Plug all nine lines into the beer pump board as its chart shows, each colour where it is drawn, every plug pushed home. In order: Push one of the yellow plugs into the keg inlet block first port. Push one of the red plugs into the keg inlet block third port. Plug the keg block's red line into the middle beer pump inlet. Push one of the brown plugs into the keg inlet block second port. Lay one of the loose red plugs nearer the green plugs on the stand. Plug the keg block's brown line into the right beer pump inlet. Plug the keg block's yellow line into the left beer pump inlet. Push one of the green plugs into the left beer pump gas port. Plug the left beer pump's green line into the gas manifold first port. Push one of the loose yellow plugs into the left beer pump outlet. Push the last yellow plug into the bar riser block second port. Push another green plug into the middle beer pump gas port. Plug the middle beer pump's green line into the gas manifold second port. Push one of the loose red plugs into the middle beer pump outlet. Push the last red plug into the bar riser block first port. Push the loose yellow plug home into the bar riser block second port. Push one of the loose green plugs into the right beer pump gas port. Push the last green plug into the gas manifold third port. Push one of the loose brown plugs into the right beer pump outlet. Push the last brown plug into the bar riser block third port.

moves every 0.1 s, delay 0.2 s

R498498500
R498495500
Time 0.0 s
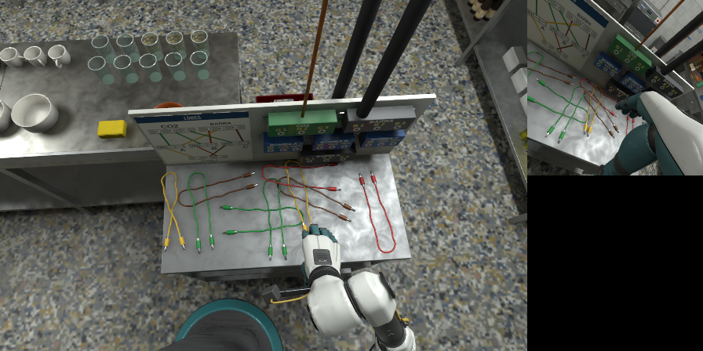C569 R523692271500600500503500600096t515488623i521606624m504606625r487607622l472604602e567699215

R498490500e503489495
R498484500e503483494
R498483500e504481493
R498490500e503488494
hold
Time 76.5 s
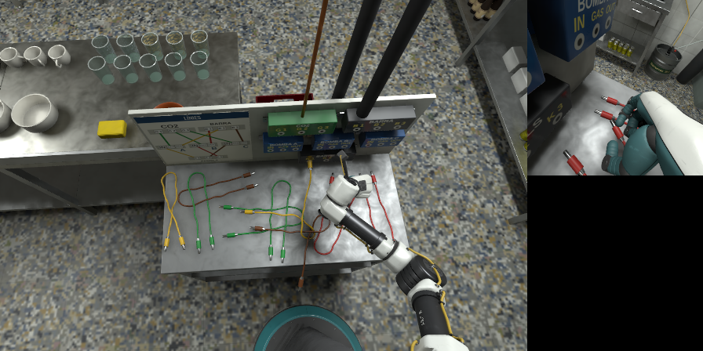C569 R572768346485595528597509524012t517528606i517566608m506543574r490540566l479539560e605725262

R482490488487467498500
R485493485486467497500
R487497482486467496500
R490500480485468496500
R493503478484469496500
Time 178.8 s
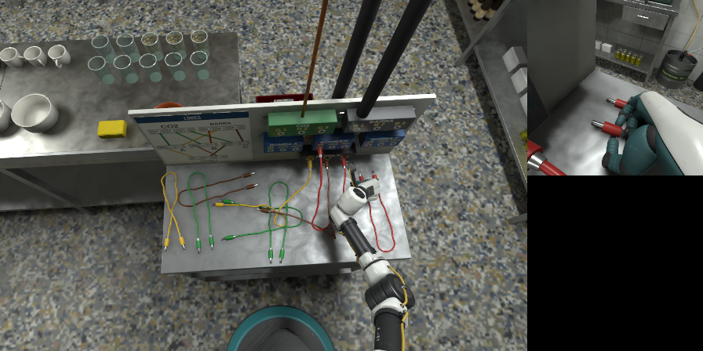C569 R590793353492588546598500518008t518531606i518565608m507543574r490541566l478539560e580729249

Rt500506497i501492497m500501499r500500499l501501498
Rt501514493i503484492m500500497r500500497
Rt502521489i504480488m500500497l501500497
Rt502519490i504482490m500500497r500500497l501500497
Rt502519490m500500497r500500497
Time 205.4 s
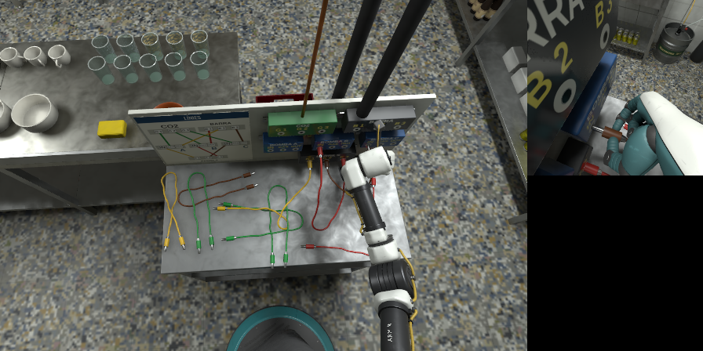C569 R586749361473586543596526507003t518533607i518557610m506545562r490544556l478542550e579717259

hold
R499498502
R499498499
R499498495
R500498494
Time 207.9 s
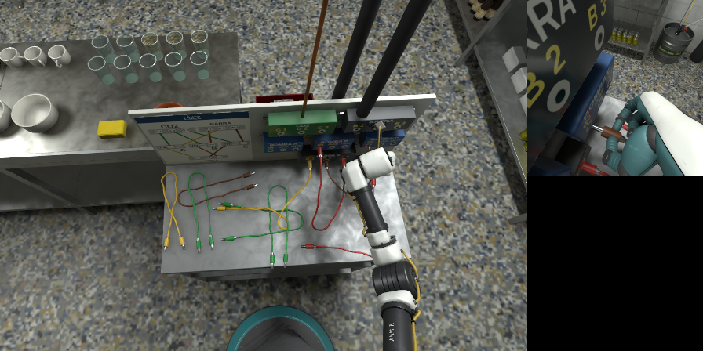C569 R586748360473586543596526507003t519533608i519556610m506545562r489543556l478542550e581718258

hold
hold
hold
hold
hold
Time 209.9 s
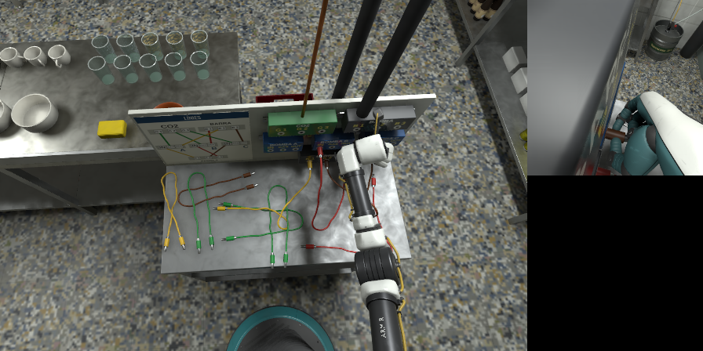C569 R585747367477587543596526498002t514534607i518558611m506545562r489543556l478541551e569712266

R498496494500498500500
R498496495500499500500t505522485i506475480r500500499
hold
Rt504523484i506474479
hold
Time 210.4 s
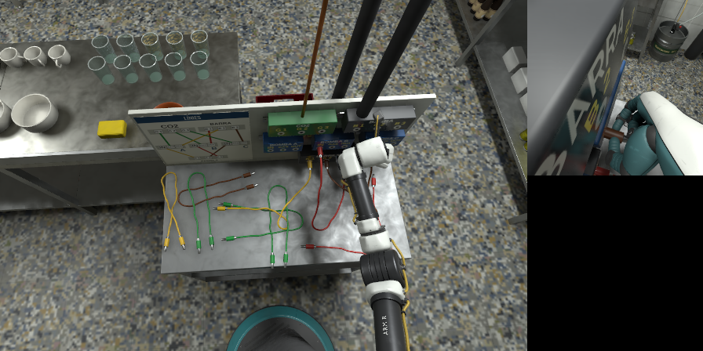C569 R585747366476587544596526501003t516533607i518557611m506545562r490543556l478541551e572714264

hold
Rt502513493i503485491
Rt500499500i500499500
Rt500498500i500502500
Rt500495500i500504499
Rt500490499i499512497m500499503r500499502l500500501
Rt501495499i499511496m500499507r501496504l500500503
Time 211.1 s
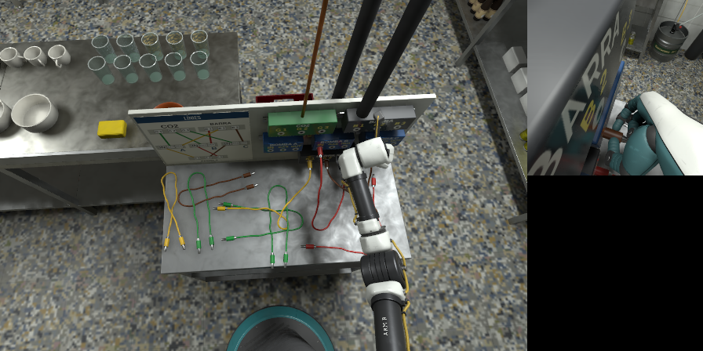C569 R585746366476587544596526501005t516532607i518560612m506545562r490543556l478541551e573714263

Rt501499499i499505498m500498507r500499505l501499503
Rt501502500i500499500m500500506r500499503l501498505
R503492495i500497500m500500505r500501504l501499503
R507480490t500501500l500500503
R509467482r500501503
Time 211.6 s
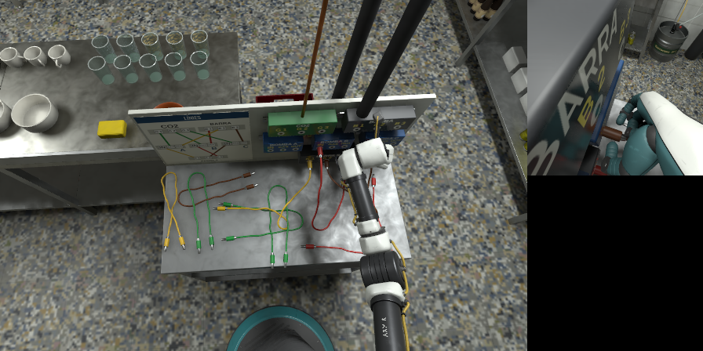C569 R585746365476587544596526501014t517527607i517568608m506543572r490541562l478540556e573714263

R507459473500499499500r500500502l500500502
R490467468499494497500m500500501
R465487467498486494500r500499501
R446504467497481491500r500499501l501499501
R439511464498480491500
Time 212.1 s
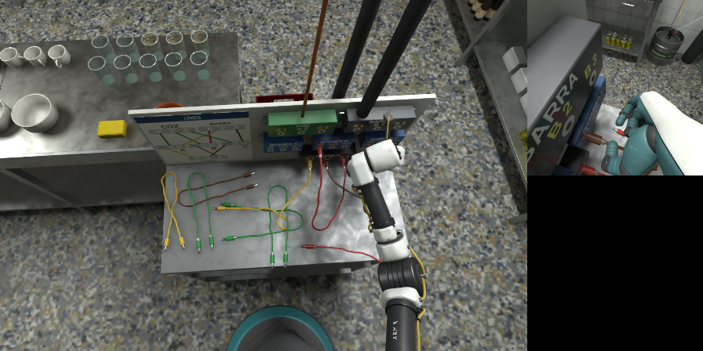C569 R585733355476587543597524506013t517527606i517567608m506543574r490541565l478540559e586716257

R440510461499481492500
R444509457499481493500
R446508455500481493500
R446508455501482494500
R442510464502482494500
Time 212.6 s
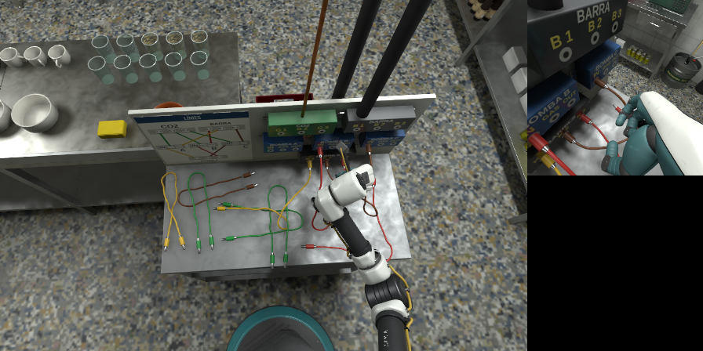C569 R558738337477591533593510536013t517527606i517567608m506543574r490540566l479539560e575732246

R438513481502481494500
R434516498502480493500
R434519510501479494500
R434520514500477496500
R435521513500475497500
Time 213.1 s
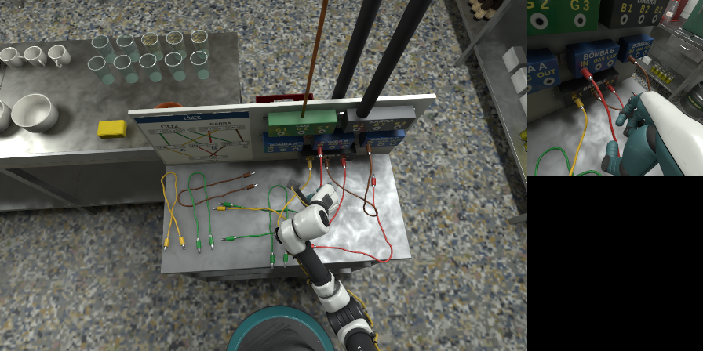C569 R529744326477593528577499564013t517527606i517567608m506543574r490540566l479539560e546742233

R435521510500475499500
R435522506500474502500
R436524502500474504500
R437527498500474506500
R442529496501477507500
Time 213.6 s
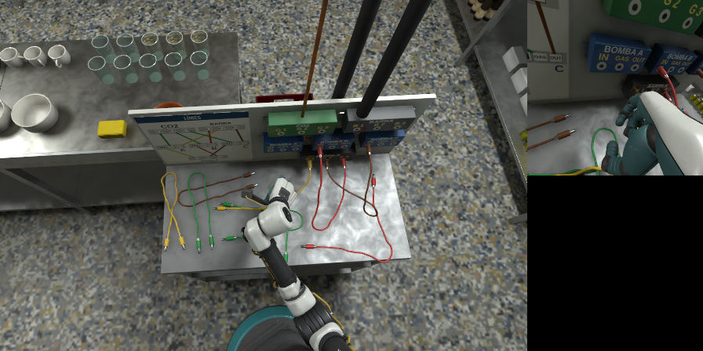C569 R497755331471594517544498590013t517527606i517567608m506543574r490540566l479539560e529739231

R447532494501479508500
R456536494501483508500
R467537494500487507500
R479537495500492506500
R490534496500496504500
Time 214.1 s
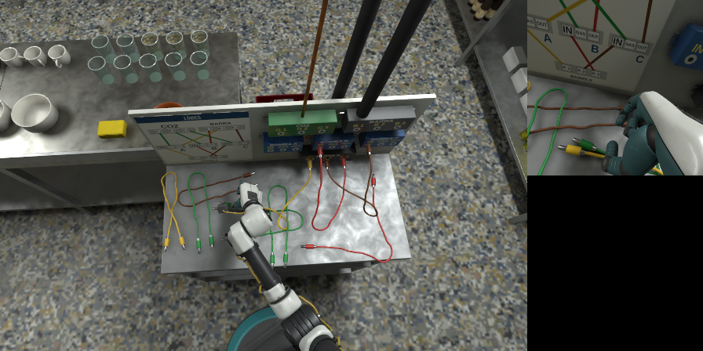C569 R470771328457590504510500599013t517527606i517567608m506543574r490540566l479539560e523738229

R497526497500498503500
R501513498
R501502499
hold
hold
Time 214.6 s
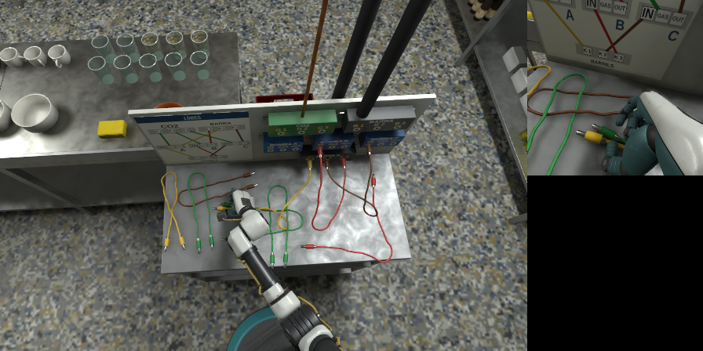C569 R466784327453588501504501600013t517527606i517567608m506543574r490540566l479539560e524738229

hold
hold
R500499500
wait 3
R490502497500498500500
R480507496500495499500
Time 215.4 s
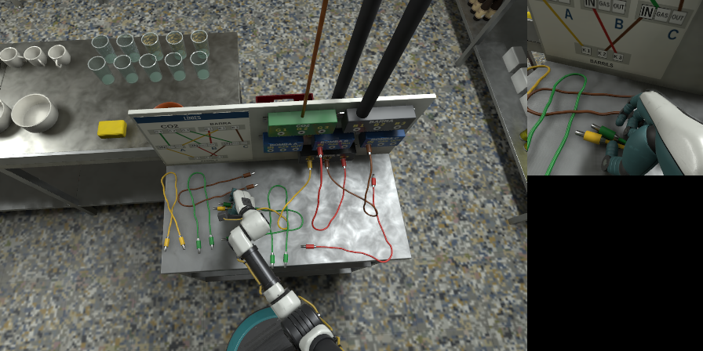C569 R466784327453588501504501600013t517527606i517567608m506543574r490540566l479539560e524738230

R472510494500494499500
R474510495501494499500
R483512496501496500500
R493513497
R499510497
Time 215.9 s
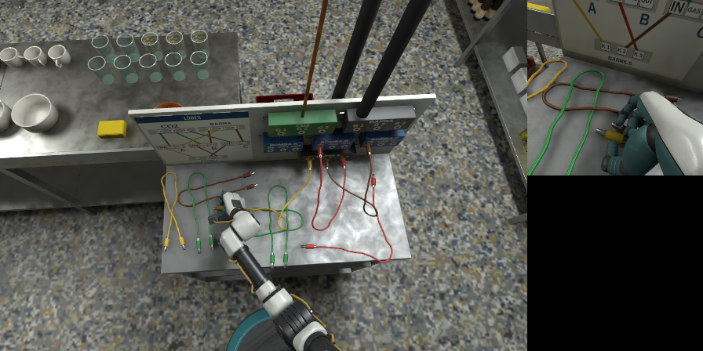C569 R456789326454589498496500600013t517527606i517567608m506543574r490540566l479539560e518734232

R501508495r500500501
R501508493
R501507490
R501508485i499501502
R501508481
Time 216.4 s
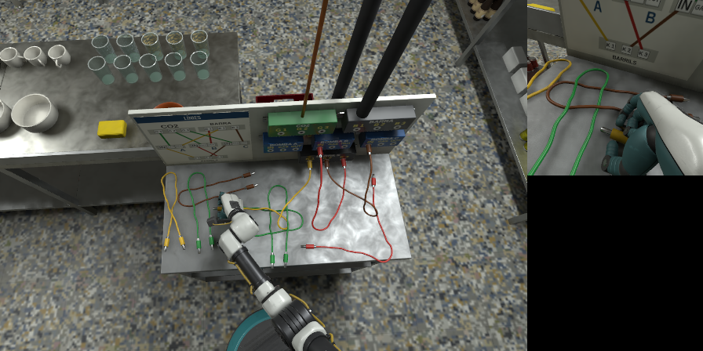C569 R456790325453588499495498600012t517527606i518566607m506543574r490540566l479539560e518734232

R502509477
R503509476
R507509483
R510508493i500499499
R510507499
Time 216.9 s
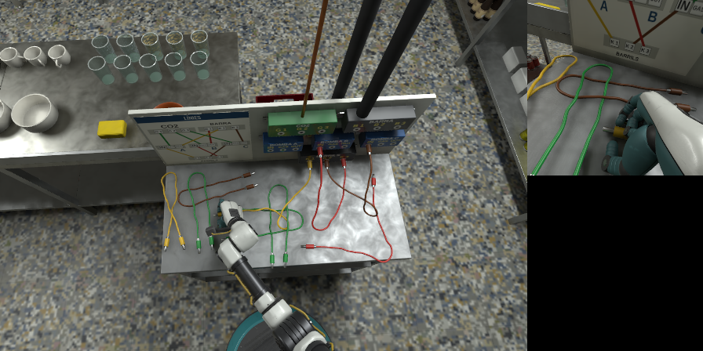C569 R456790317454589500495498600013t517527606i517567608m506543574r490540566l479539560e519738224

R505503501m500501501
hold
hold
hold
Rm500500502
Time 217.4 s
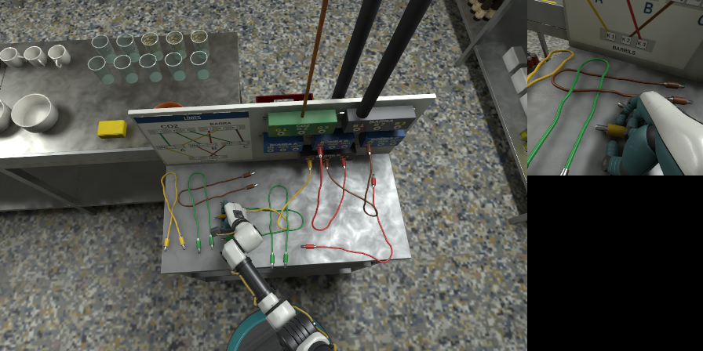C569 R459792318454589498495500600013t517527606i517567608m506543573r490540566l479539560e521739224

Rr500500499
hold
hold
hold
R501501500499495500500
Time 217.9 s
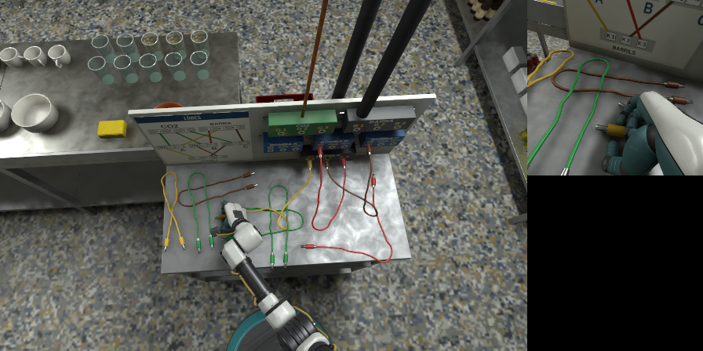C569 R459792318453588498495500600013t517527606i517567608m506543574r490540566l479539560e521739224

R502503502499490501500
R504504504499486501500
R504504504500487501500m499501502
R503503502500491500500m499501503
hold
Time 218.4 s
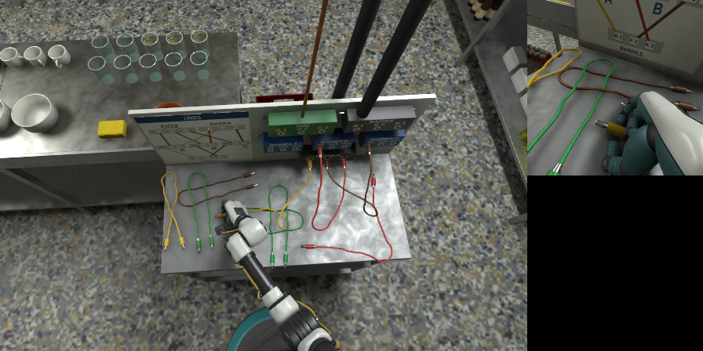C569 R460792319453588491481500598013t518527606i517567608m506543573r490540566l479539560e523738229

hold
Rt499505500i500495500m500501502
R500502498499500500500m501500501
R500503498i500498500
Rt500502500i500502500
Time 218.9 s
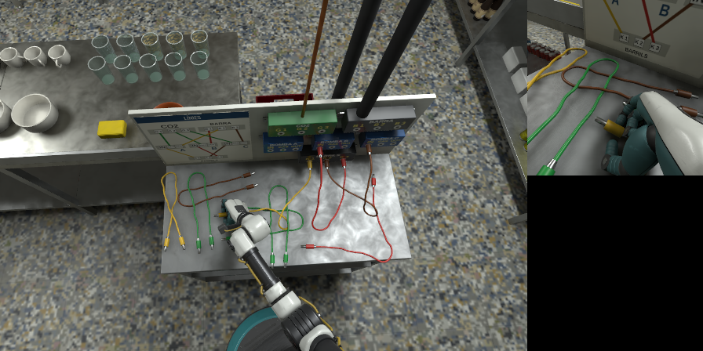C569 R460792319454588490477500597008t518531606i518564608m506543574r490540566l479539560e524738230

Ri500502500
Rt500502500
Rt500502500
Rt500503500
hold
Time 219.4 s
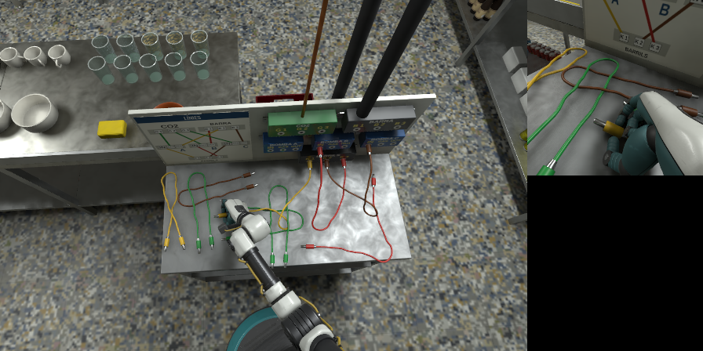C569 R460793319454588489477500597005t518534606i518565607m507543574r490540566l479539560e524738230

hold
Rt499501499i500497499m499500500
Rt501509495i502488495m500500498r500500498l500500498
Rt502517489i504481489m500500497r500500497l501500497
Rt502519488i504482489m500500497r500500497
